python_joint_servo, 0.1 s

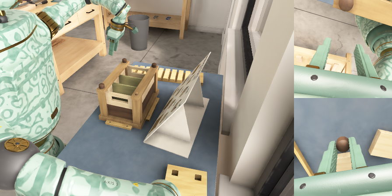R joints 95 41 -112 47 -99 83 -6, 605 -438 50, 0 -1 -100, -24 -97 1, 22. L joints 139 67 -125 122 154 -119 -101, 352 331 234, -26 5 -97, -18 -98 0, 44. Torso joints 296. Base. Camera 591 -650 682, -5 80 -60, 100 7 0
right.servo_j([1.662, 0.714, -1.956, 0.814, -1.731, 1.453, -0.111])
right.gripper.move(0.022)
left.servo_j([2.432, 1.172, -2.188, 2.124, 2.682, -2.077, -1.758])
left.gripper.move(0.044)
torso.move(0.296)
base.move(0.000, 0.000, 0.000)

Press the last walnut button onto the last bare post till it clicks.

right.servo_j([1.731, 0.746, -1.972, 0.994, -1.777, 1.473, 0.026])
right.gripper.move(0.000)
left.servo_j([2.432, 1.173, -2.188, 2.124, 2.682, -2.078, -1.758])
